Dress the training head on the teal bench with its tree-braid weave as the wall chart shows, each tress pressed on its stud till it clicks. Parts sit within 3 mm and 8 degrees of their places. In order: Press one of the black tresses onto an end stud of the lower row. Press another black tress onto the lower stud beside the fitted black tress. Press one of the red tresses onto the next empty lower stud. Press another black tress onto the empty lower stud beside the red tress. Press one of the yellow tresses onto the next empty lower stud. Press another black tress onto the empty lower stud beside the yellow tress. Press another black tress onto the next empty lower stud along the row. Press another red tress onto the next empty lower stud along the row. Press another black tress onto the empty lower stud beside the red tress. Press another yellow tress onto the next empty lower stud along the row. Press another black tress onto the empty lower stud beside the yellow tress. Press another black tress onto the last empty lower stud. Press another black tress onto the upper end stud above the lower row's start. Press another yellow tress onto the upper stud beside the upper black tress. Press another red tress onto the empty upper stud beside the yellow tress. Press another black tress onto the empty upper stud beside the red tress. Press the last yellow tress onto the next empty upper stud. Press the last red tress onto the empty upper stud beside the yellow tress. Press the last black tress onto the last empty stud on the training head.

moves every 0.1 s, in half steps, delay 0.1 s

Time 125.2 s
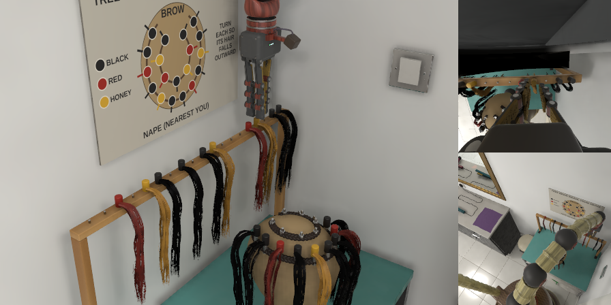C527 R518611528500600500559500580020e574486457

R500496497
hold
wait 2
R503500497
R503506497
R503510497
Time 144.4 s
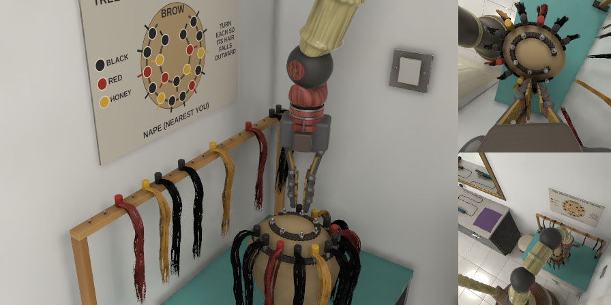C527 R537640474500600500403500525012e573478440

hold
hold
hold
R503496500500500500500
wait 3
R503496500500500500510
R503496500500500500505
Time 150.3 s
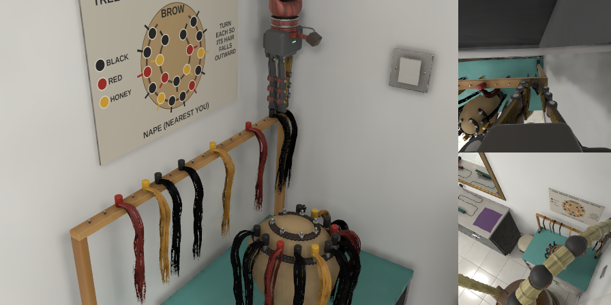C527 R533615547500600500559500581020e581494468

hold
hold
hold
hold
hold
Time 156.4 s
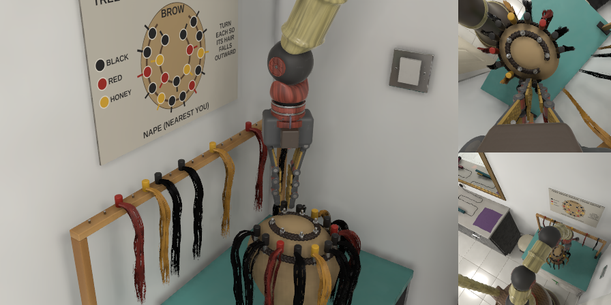C527 R528638475500600500400500497012e569480439

hold
hold
R501500502
R501504502
R503508500
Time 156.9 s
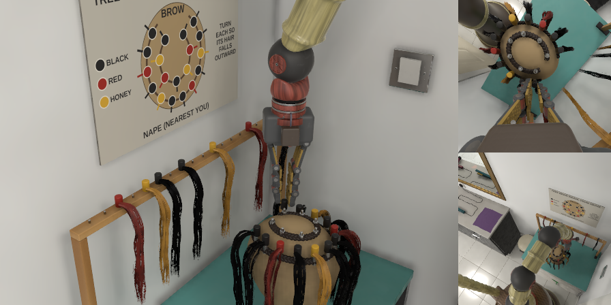C527 R528637475500600500400500497012e570479439

hold
hold
hold
hold
hold
hold
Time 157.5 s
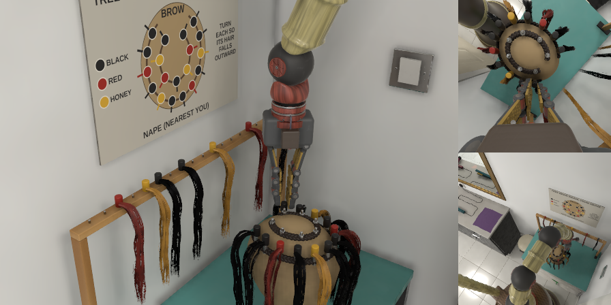C527 R529639475500600500400500497012e569480439

hold
R504498502
hold
hold
hold
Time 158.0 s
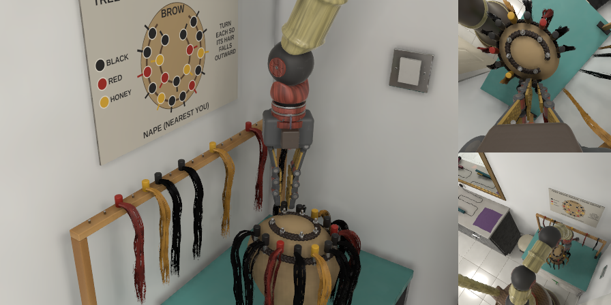C527 R529639475500600500400500497012e569480439

R504502502
R503508500
R503512500
R503512500
R503512500
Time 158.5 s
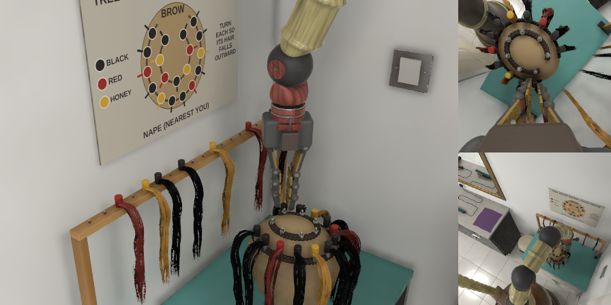C527 R528640475500600500400500497012e569481440

hold
R503504500
R504498502
R504494502
R504492502
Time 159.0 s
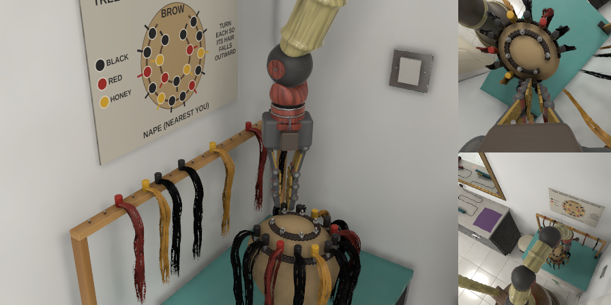C527 R528640475500600499400500497012e569481440

R503490500
hold
hold
R504496499
hold
hold
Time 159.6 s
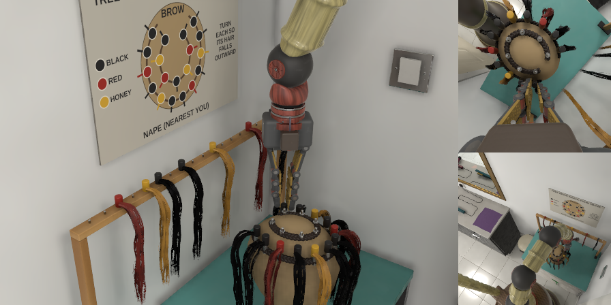C527 R528640475500600500400500497012e569480439

hold
R503496500
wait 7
R503496500500500500510
R503496500500500500505
hold
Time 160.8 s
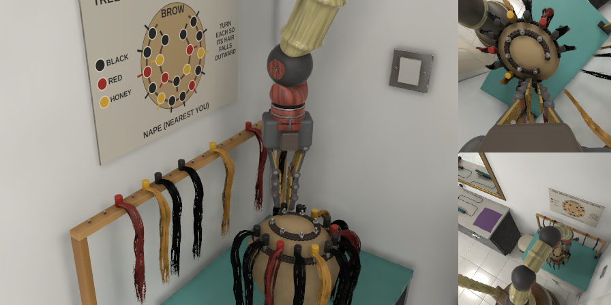C527 R528640475500600500400500497012e569481439

hold
hold
R504488499
R504478499
R503462500501502502500
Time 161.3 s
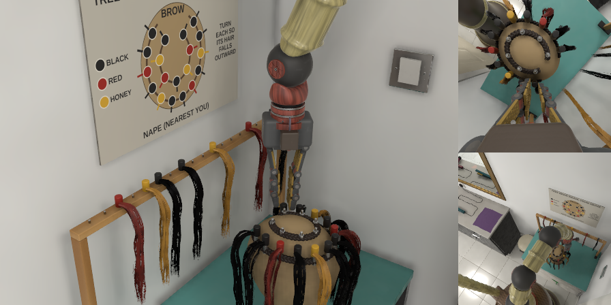C527 R529639475500600500400500497017e569480439

R499450498500506500503
R476438497500520500500
R452434491500538500500
R422440486500556500500
R399448479500572500500
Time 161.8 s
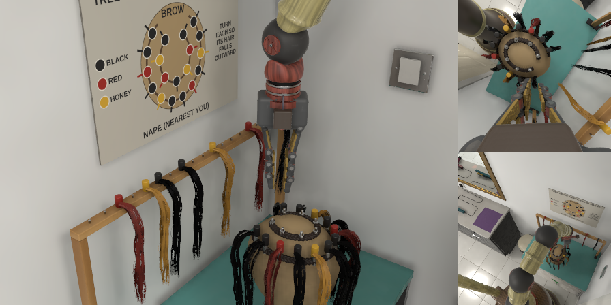C527 R524627475500600500401500511018e571473435

R385456476500584500500
R380454475500592500500
R381454474498592501500
R384454474500588503500
R394462476500576503500
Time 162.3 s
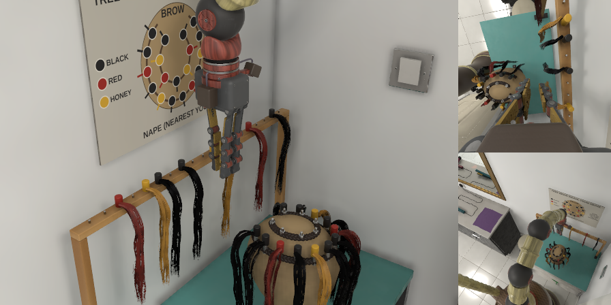C527 R495615468501600500433500574020e560474427

R404474478500562503500
R425490484498542501500
R444500488500526500500
R466504492501512502500
R483500496
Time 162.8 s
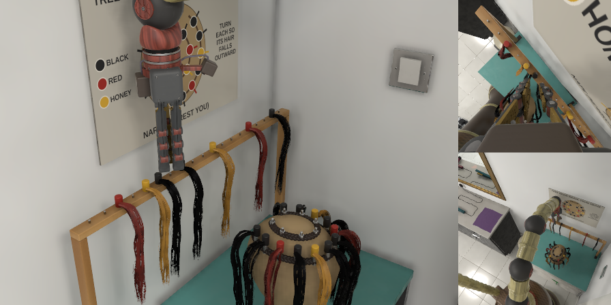C527 R472611463501600500474500597020e550482424

R497496500500500503500
R503494500
hold
hold
hold
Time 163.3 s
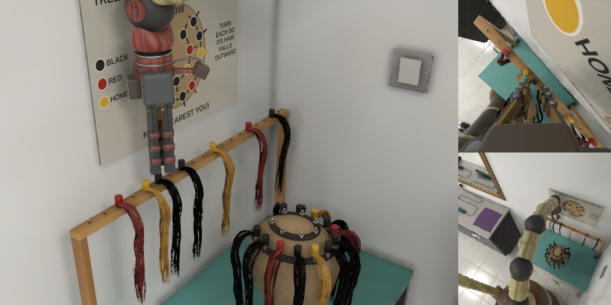C527 R470611463500600500476500597020e548483424

hold
hold
hold
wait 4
R503498500
R503504500
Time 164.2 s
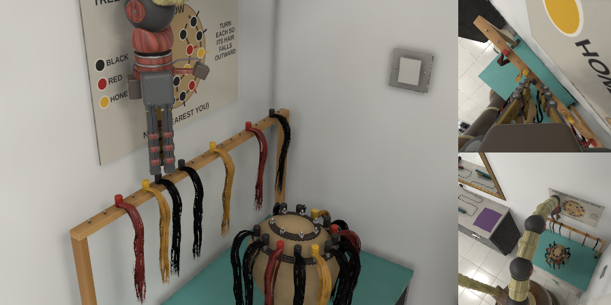C527 R469611463500600500476500597020e548483424

R504508499
R504510499
R504510499
R504510499
hold
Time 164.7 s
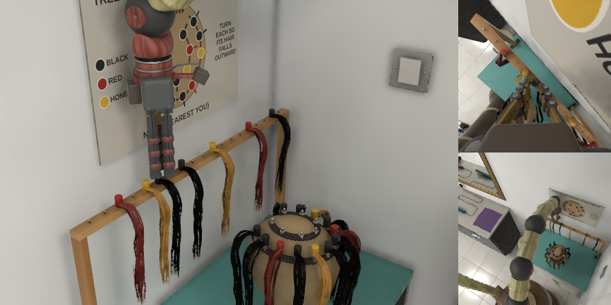C527 R469614463500600500476500597020e548485424

R503500500
R503498500500500500480
hold
R504496499
hold
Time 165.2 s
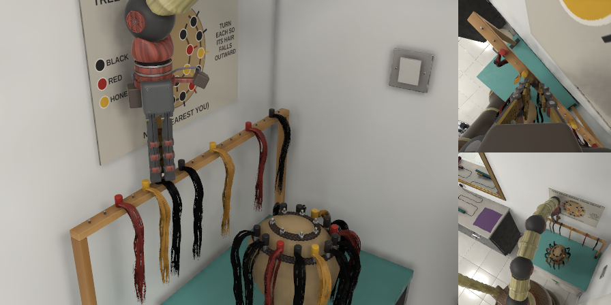C527 R469615463500600500476500597020e547486424

hold
hold
hold
hold
hold
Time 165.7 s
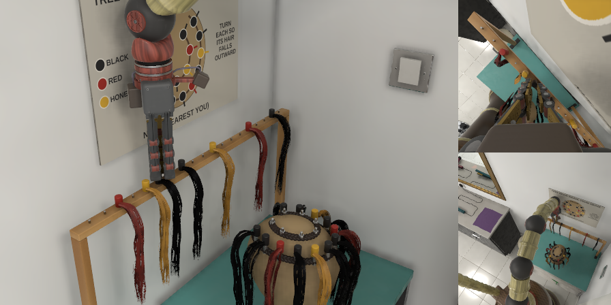C527 R469615462500600500476500597012e547486424

hold
R506490500
R506482500
R507472496
R513468491
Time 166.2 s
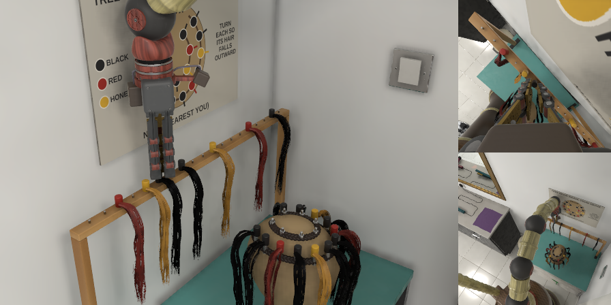C527 R470614463500600500476500597011e548485424

R530470479500502500500
R546480473500508500500
R557494477500528500500
R559502491500550500500
R558512508499572498500
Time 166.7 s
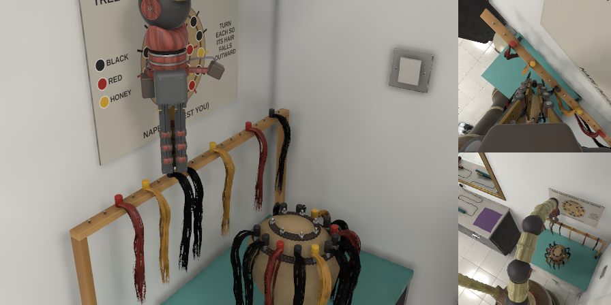C527 R477609458499600501484499599011e553476421

R554514519499588498500
R553516520500592500500
R550512515500590500500
R551510506500588500500
R552512502500588500500
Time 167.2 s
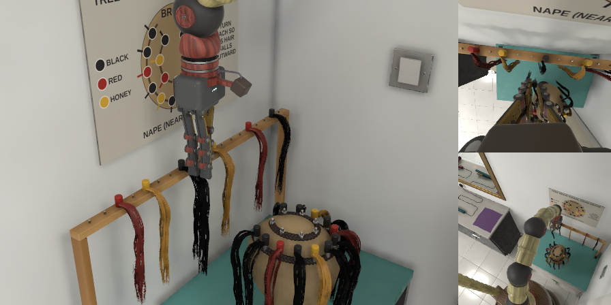C527 R490614462500600500553500585011e558473424

R547512499503588500500
R547514496502588499500
R542512493500590500500
R540514491500590500500
R538514485500592500500
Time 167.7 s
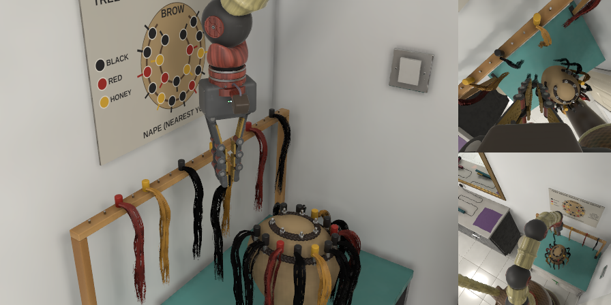C527 R501618461500600501597500523012e562471424

R536514484500594500500
R538516480500596500500
R545522479500594500500
R552524484500570500500
R553526491500542500500
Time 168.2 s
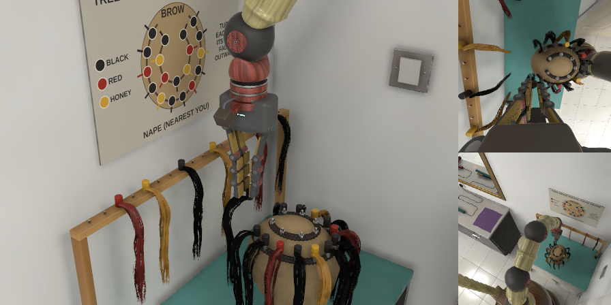C527 R511623457500600500583500444012e565470424

R547528493500520500500
R534524497500510500500
R520518498
R510510499
R504504499
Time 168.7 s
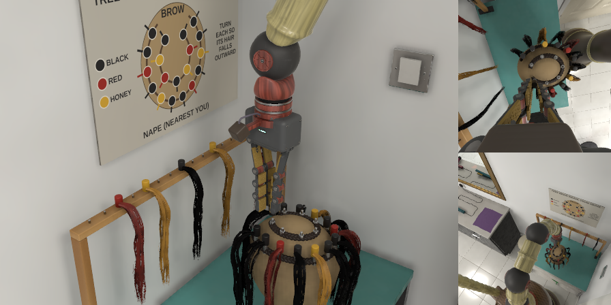C527 R520630456500600500569500428012e566472426

R504502499
hold
R503500500
R503504500
R503508500
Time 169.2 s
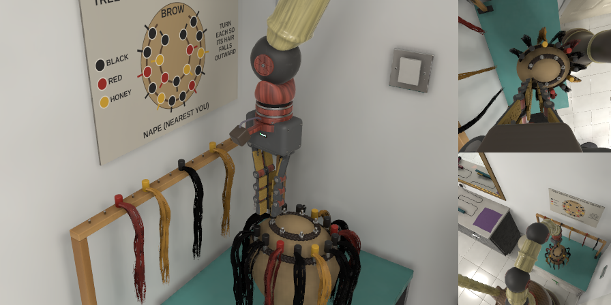C527 R520631456500600500570500428012e566473426

R503504500501502502500
hold
hold
hold
hold
hold
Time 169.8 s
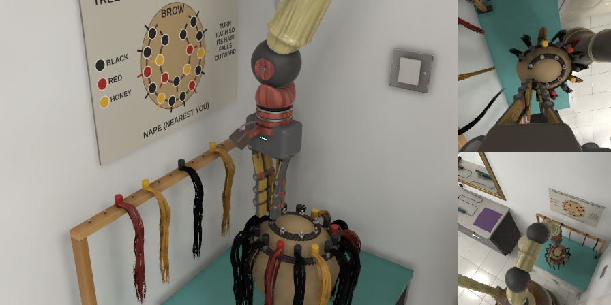C527 R520633456500600500569500428012e565474426

R503502500
R503508500
R506512500
R504512502
R504512502
R504510502
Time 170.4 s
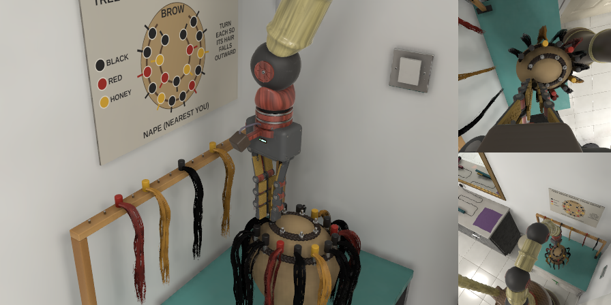C527 R520634456500600501569500428012e565475427

R504504502
R504498502
R504494502
R504490502
hold
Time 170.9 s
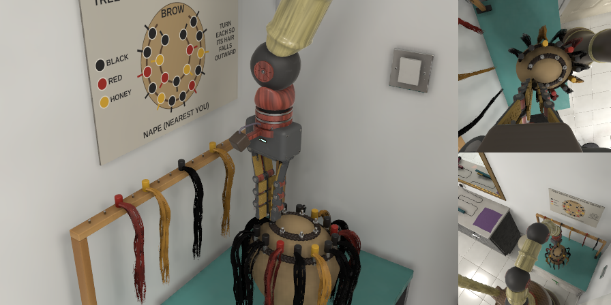C527 R520634456500600500569500428012e565475427

hold
R504496499
hold
hold
hold
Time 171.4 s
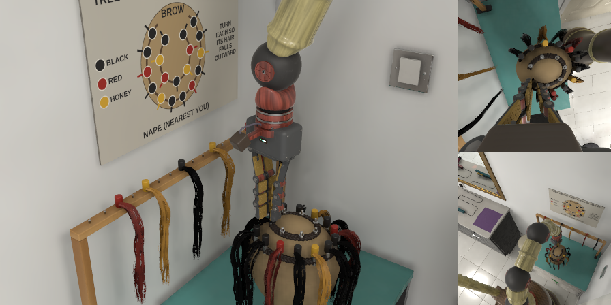C527 R520634456500600501569501428012e565474426

R503496500
hold
hold
hold
R503496500500500500510
R503496500500500500505
